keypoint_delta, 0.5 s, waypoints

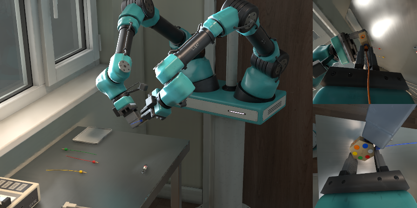R -88 714 1790, 53 77 -36, -17 -32 -93, 44. L -50 670 1764, -63 65 44, 12 63 -76, 8. Camera 1611, -1 34 94, 100 2 0

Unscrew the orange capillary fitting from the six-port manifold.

R500500500498497490501503509 L508510494511497522489505477
